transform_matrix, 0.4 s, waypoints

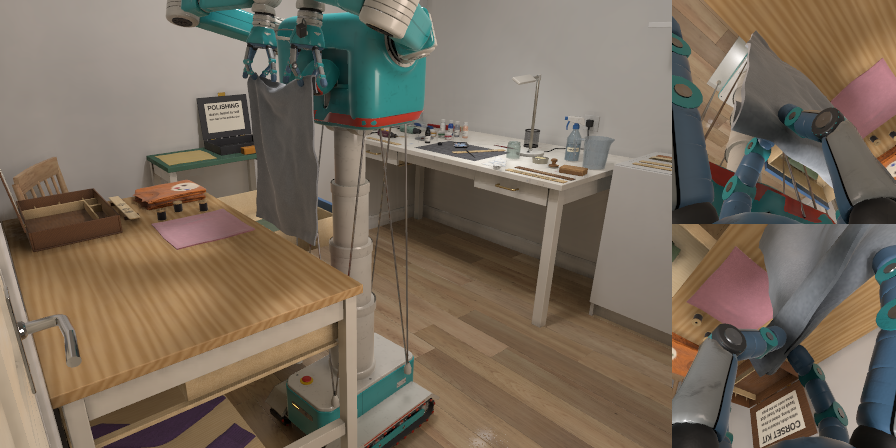R 271 -72 1282, 19 -2 -98, 98 -6 19, 7, tips 0 -7 121, 75 0 122, 0 13 121, -76 0 122. L 295 150 1281, 17 -3 -98, 98 -7 18, 2, tips 0 4 123, 83 0 119, 0 -11 123, -75 0 122. Base. Camera 1067 1123 1383, -62 -70 -35, -74 67 -2
right matrix: 0.065 0.981 0.185 0.271 0.998 -0.063 -0.020 -0.072 -0.008 0.186 -0.982 1.282; gripper: 0.007; thumb: 0.000 -0.007 0.121; index: 0.075 0.000 0.122; middle: 0.000 0.013 0.121; ring: -0.076 0.000 0.122
left matrix: 0.072 0.982 0.174 0.295 0.997 -0.068 -0.028 0.150 -0.016 0.175 -0.984 1.281; gripper: 0.002; thumb: 0.000 0.004 0.123; index: 0.083 0.000 0.119; middle: 0.000 -0.011 0.123; ring: -0.075 0.000 0.122
base: 0.000 0.000 0.000

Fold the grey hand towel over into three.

right matrix: 0.065 0.980 0.186 0.271 0.998 -0.063 -0.020 -0.072 -0.007 0.187 -0.982 1.282; gripper: 0.000; thumb: 0.000 0.003 0.114; index: 0.076 0.000 0.121; middle: 0.000 -0.004 0.112
left gripper: 0.000; thumb: 0.000 -0.011 0.113; index: 0.085 0.000 0.117; middle: 0.000 0.009 0.110; ring: -0.076 0.000 0.122
